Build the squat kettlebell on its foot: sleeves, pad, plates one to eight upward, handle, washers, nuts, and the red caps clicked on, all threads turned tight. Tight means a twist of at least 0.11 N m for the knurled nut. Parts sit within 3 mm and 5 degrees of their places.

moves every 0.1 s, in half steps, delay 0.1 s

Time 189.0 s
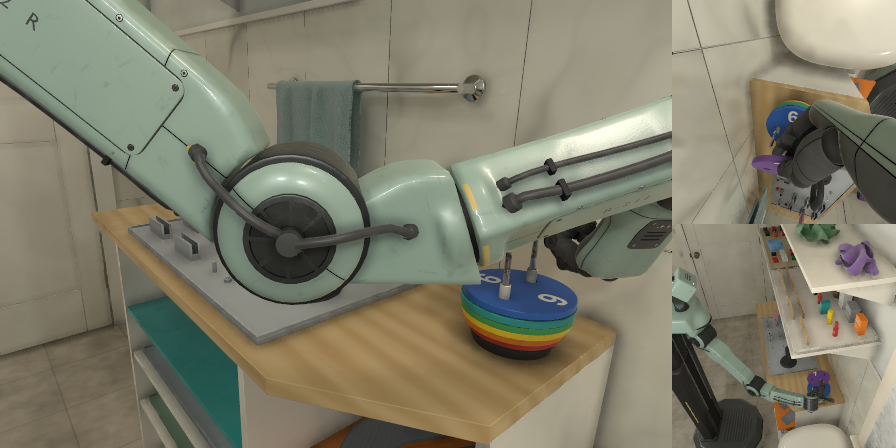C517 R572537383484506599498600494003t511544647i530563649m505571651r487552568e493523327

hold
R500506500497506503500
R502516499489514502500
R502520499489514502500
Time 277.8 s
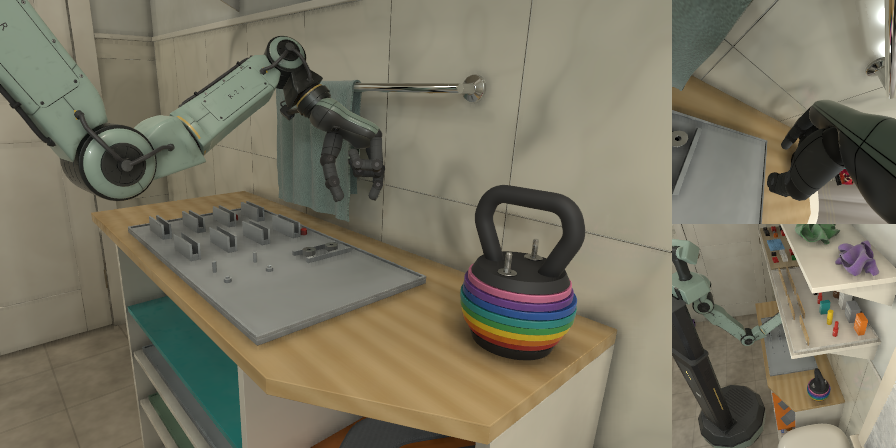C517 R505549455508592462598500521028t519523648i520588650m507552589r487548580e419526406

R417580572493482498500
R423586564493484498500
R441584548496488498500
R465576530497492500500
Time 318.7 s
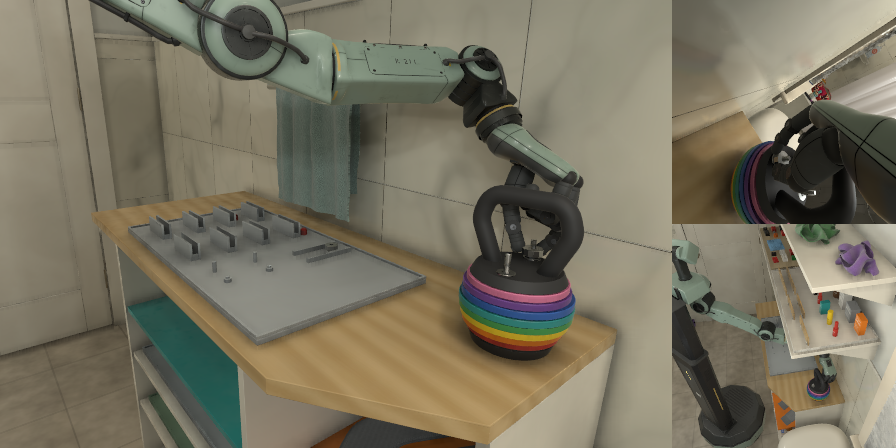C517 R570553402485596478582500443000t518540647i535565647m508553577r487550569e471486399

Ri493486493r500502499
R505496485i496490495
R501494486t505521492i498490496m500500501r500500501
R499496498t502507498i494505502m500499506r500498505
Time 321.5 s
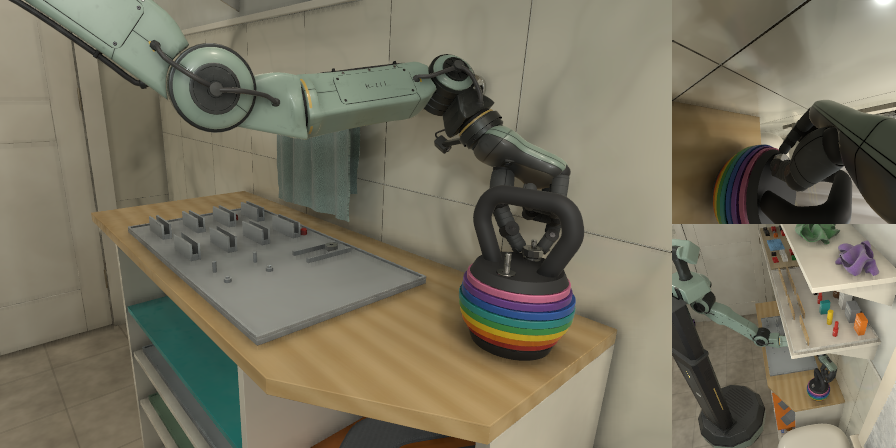C517 R570553403497589455600500492007t522538647i521578649m508552580r487549571e461501397

Rt497497501m500501502r500501501
Rt499501500i500499500m500501504r500500503
R502500499t500508498i501492498
R502500496501502502500t501515495i502485496m500501500r500500499
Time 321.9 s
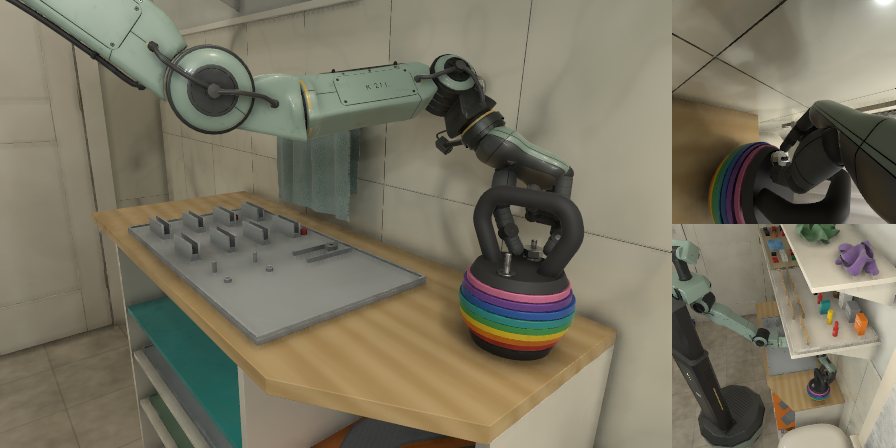C517 R570553402496589455600500491011t520535648i520579649m508553582r487550573e461502396

R502498493506514500500t501516495m500500497r500501497
R503498495509524498500t501508498i501494499
R503496495509528498500m500500497r500501497
R502496496509528498500t502512497i501492498m500500497r500501497
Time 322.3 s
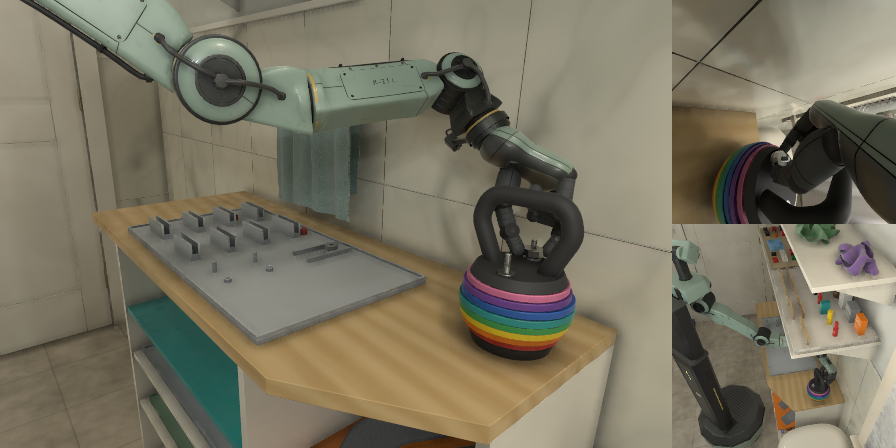C517 R570553401492591460598500479010t519536648i521577649m508553579r487550570e463499397

R502498496509528498500t503515496i501489497m500501497
R502498496510528497500t503517495i501487496
R500498494510530497500t505520494i502485496
R500496494507526496500t505523493i502483495
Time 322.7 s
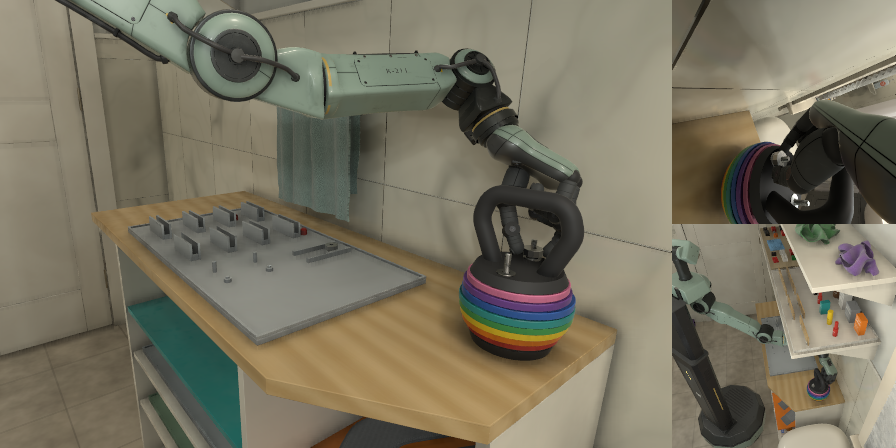C517 R570553401486594469591500459011t517535648i521577649m508554576r487551568e468492398

R500496497503514497500t505520494i502486496m500500499
R500498500502506499500t506523493i503484495
Rt506524492i503483494
hold
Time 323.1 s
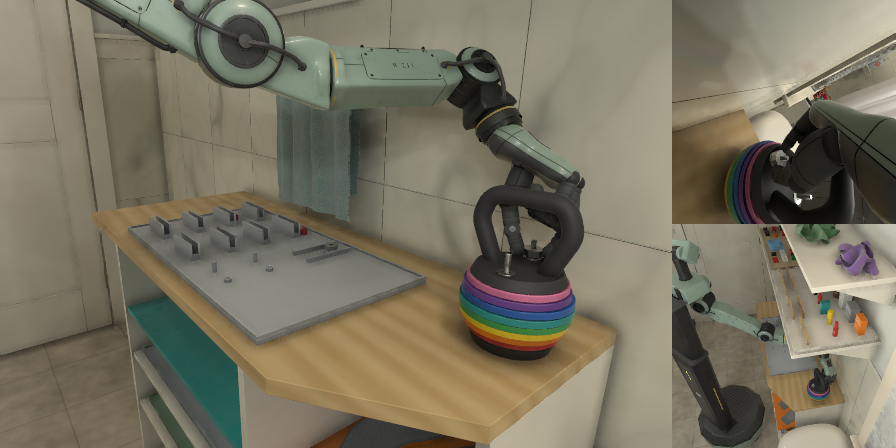C517 R570553401485595473586500450010t518536648i521576649m508554575r487551568e470488398

R501498502500502500500
R503498500503512500500
R502498499506522498500
R502498499503516497500
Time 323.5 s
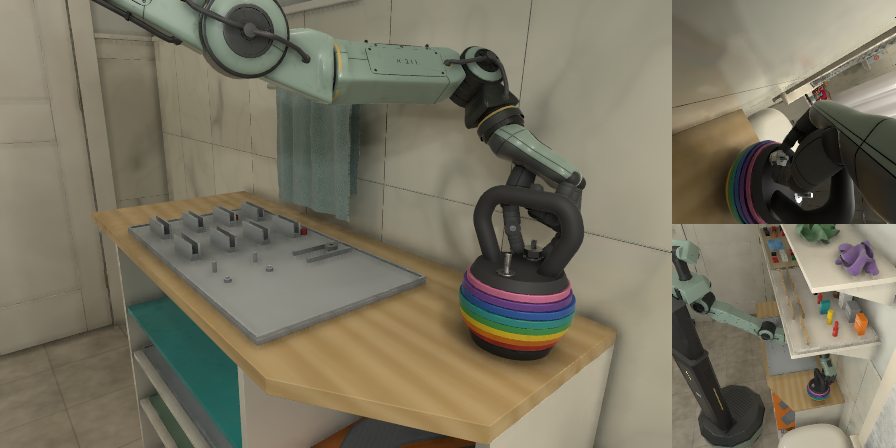C517 R570553401483596477582500442010t517536648i522576648m508554575r487551568e472484399

hold
Rt508524492i502484495
hold
Rt506517495i501488497
R500498500t501505499i500497499
Rt499500500i500500499
Rt499499500i500501500
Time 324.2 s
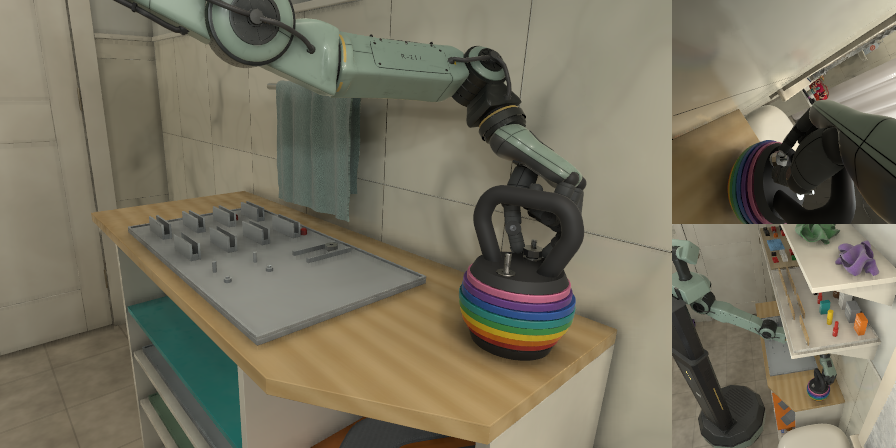C517 R570553401483596477581500441011t517535648i521576649m508554575r487551568e473482400

hold
Rt501500499i500501500
Rt501498500i500503500
Rt502491500i500510501m500499505r500499504
Rt502489500i499511501m500498508r500499506
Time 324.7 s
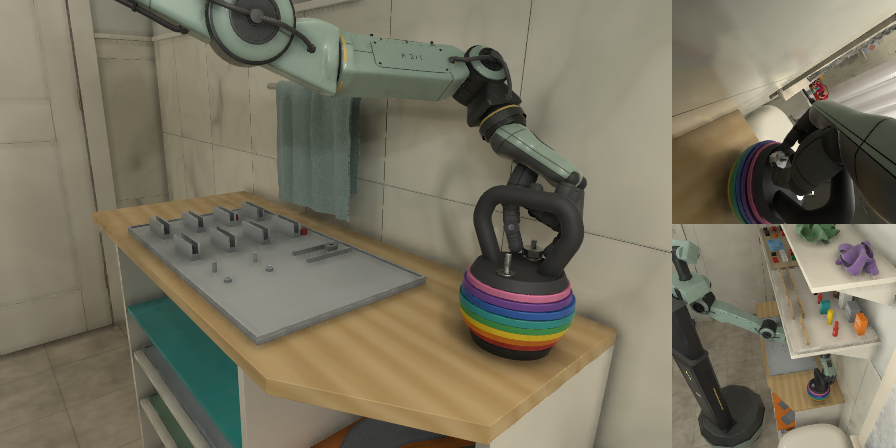C517 R570553401483596477580500441014t517533648i521578648m508554575r487551568e473482400

Rt502492500i499508501m500498509r500499506
Rt501497500i499502500m499500507r500499506
Rm499501506r500499506
R501496502498498501500r500499505
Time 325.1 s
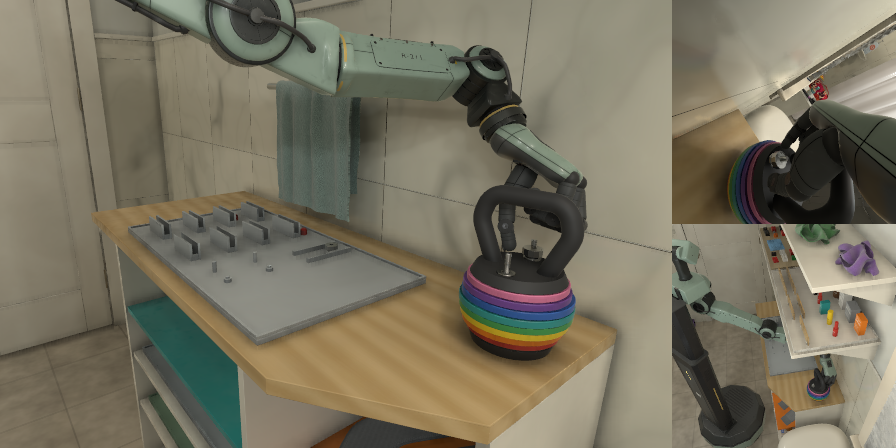C517 R570553401483596477580500441028t519523648i520589650m508552585r487550575e473482400

R502480506494488505500m500500503r500499503
R507464508490476506500
R514456504485470507500i499500500
R518458503487470506500
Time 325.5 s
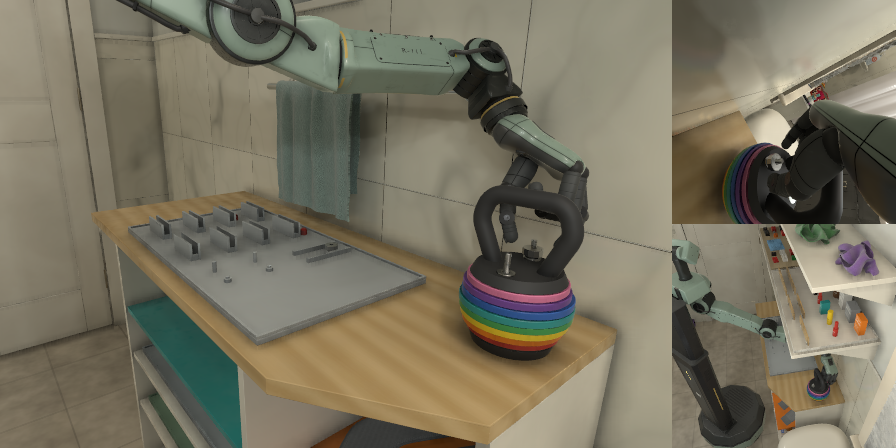C517 R572548401483594470587500451028t519523648i520588650m508552589r487548580e473482400

R513476512494472500500
R503498521502474493500
R497508527504474489500
R482518537508476488500
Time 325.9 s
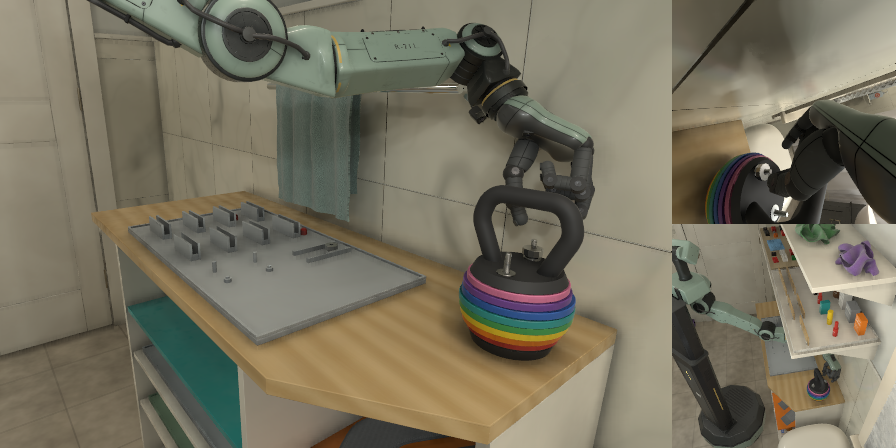C517 R574543404492593464596497471028t519523648i519589650m508552589r487548580e467492399

R465530548511476488500
R456536553512474490500
R441532561512476492500
R420522576515478495500
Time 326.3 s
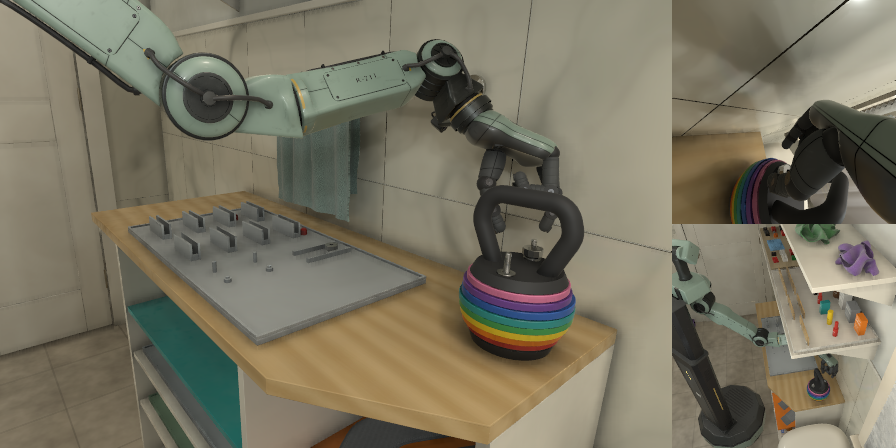C517 R569549414505595469599491487028t519523648i519589650m508552589r487548580e457506398

R404510585517480501500
R396496584515484505500
R394490583513488510500
R394492583513488512500
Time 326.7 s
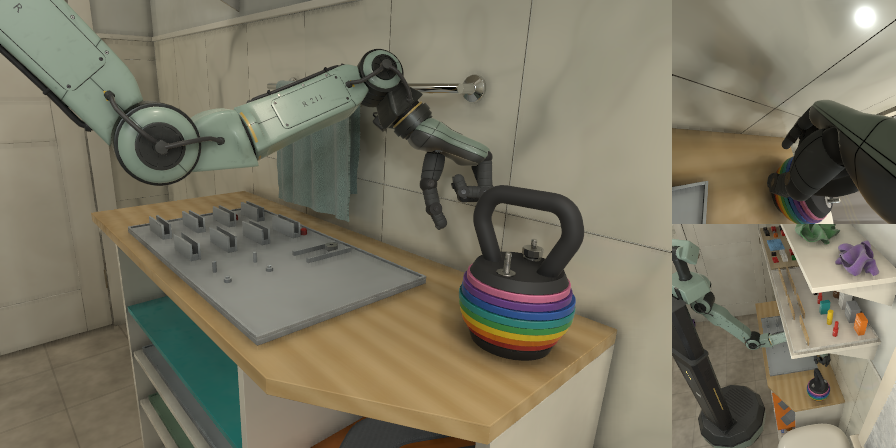C517 R546550434510598483600491503028t519523648i519589650m508552589r487548580e437521398

R396502584515486514500
R397516586515482511500
R401530587515480511500
R405544586516478510500
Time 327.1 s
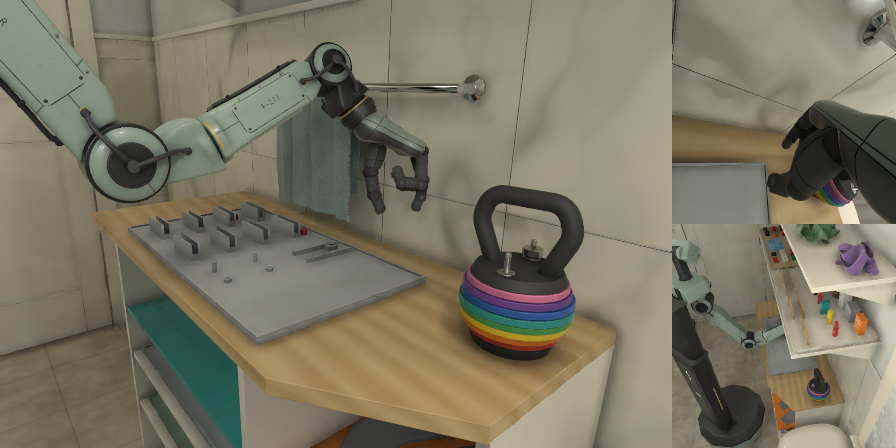C517 R526551451505600492599496513028t519523648i519589650m508552589r487548580e429525399

R411556584518478508500
R417568579515480508500
R431574564514482507500
R454572542510488505500
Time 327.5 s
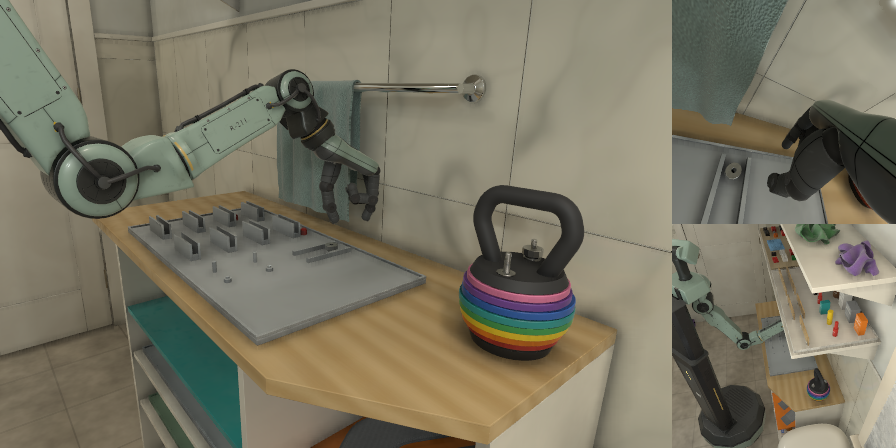C517 R506563470500600503596499529028t519523648i519589650m508552589r487548580e418530398

R477556522505494503500
R492530509
hold
hold
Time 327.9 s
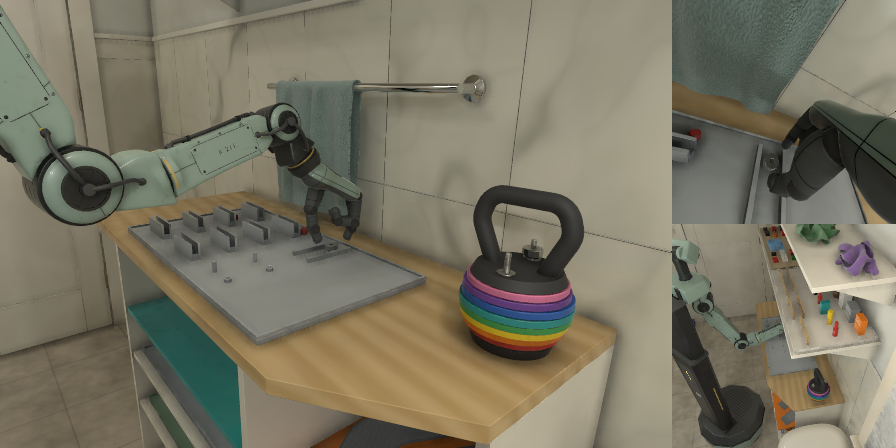C517 R499574476497600507594500535028t519523648i519589650m508552589r487548580e414531397

hold
R498512504t500503500i500498500
R498524510503500500500t500504500i500496500
R498526507
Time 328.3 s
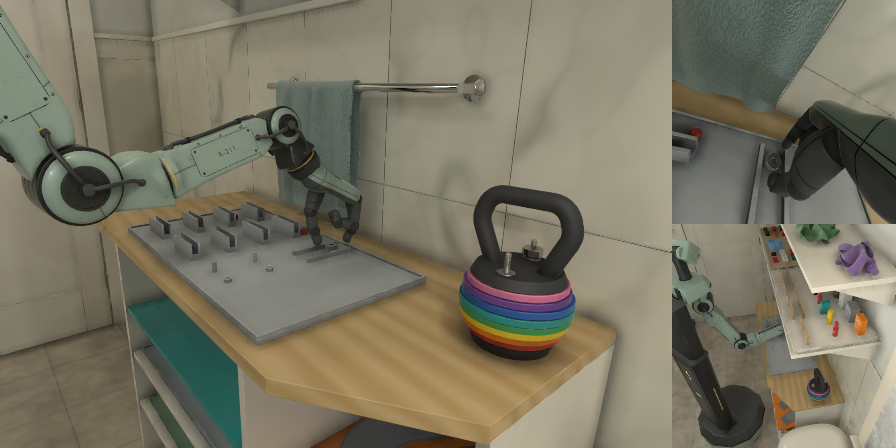C517 R499577477497600509594500535026t519525648i519587650m508552589r487548580e414531397

R500520503t500503500i500496500
R498510501t500503500i500496500
hold
Rt500503500i500496500
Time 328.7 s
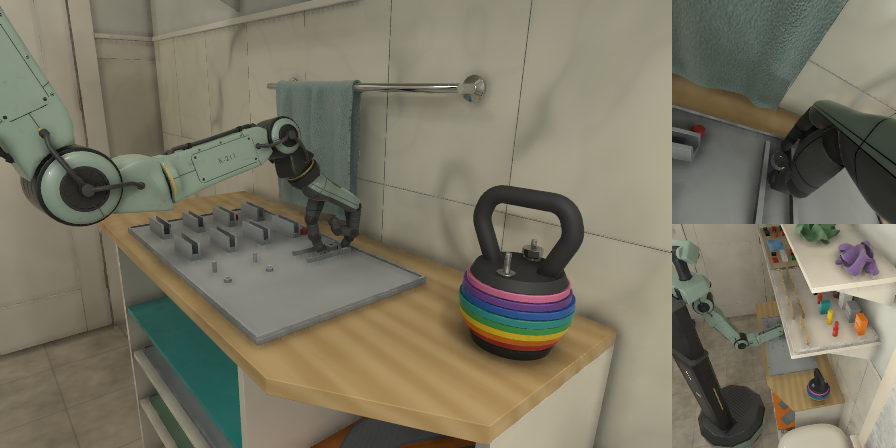C517 R499579477497600509594500535021t519528648i520585650m508552589r487548580e414532396

Rt500503500i500496500
Ri500495500
Rt500503500i501495500
Rt500503500i501494500
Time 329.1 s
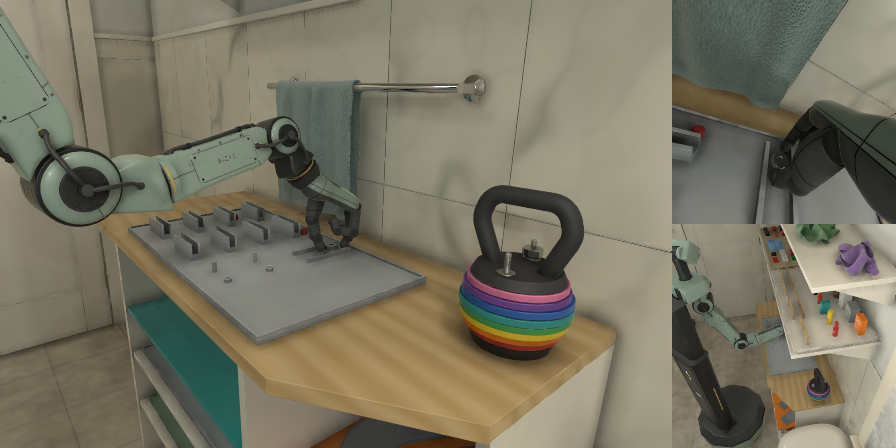C517 R499579478497600509594499534017t519531648i520582650m508552589r487548580e414532396

R499498498i501494500
R500476497498502501500t500503501i501493500
R507448489500504500500t500503500i500498499
R522434455500514500500i500496498r500500499
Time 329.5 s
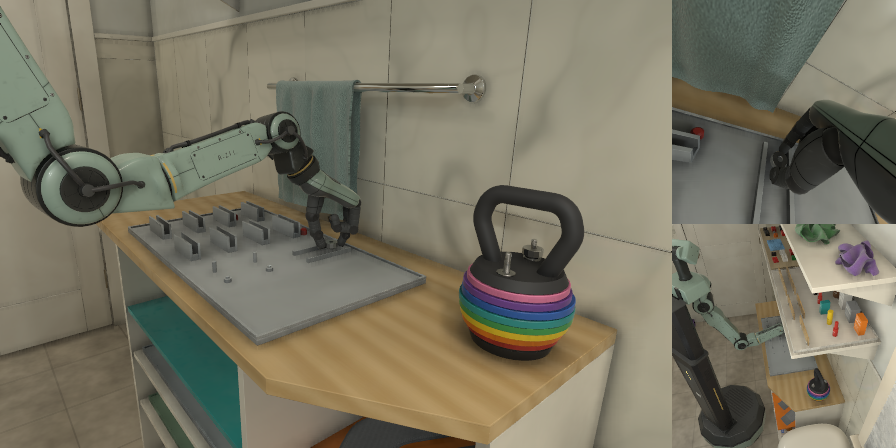C517 R499576477497600509594500533013t519533649i521577651m508552589r487548580e414532396

R536434416500524500500t501507498i501492498m500500497r500500497
R548440393500532500500t501511497i502488497m500500496r500500496
R553450381498536501500
R556454375498536501500t501512497i502488497m500500496r500500496
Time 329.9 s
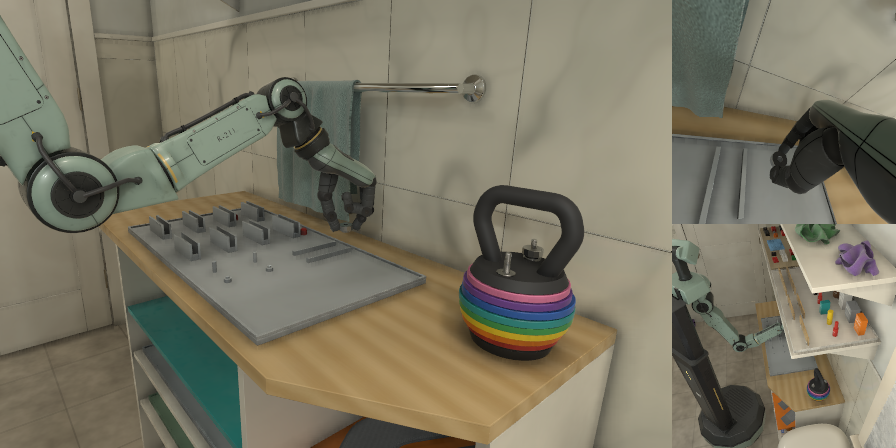C517 R507562458499599510599499514011t520534649i521576650m508552586r487548576e415532393

R558454374497536500500m500500496
R558454374497538500500m500500496r500500497
R558456374497538500500m500500496r500501497
R559458373497538500500
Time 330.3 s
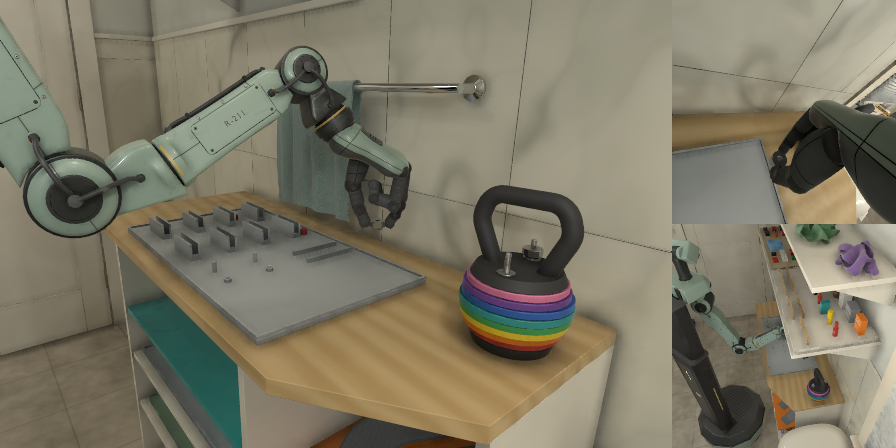C517 R522551427502600510599500483011t520534649i521576650m508552581r487549572e421532386

R561460374497538500500m500500496r500501497
R566464377497538500500
R575470378497540500500m500501497r500501497
R587478386498538501500
